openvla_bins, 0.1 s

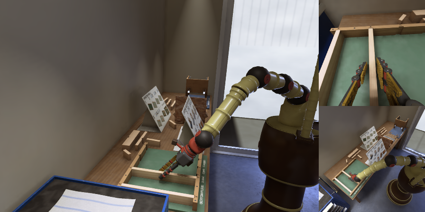R 21 334 1127, -65 67 36, 23 -28 93, 30. Base. Camera 1506, 2 -95 -30

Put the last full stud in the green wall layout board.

128 118 125 128 128 128 66 128 128 128
